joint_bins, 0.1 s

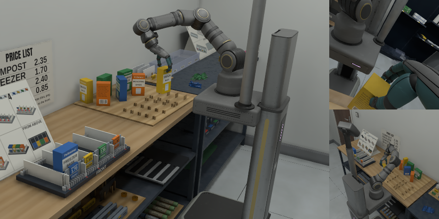R joints 19 49 75 88 -15 102 -101, 326 191 253, -6 -23 -97, -97 25 0, 34, tips 13 15 105, 18 61 105, 4 62 106. Torso joints 579. Base. Camera -450 1832 757, 39 -84 -36, -89 -44 6

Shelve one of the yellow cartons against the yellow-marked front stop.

121 133 125 125 121 130 121 63 128 128 128 128 128 128 128 128 128 128 128 128 128
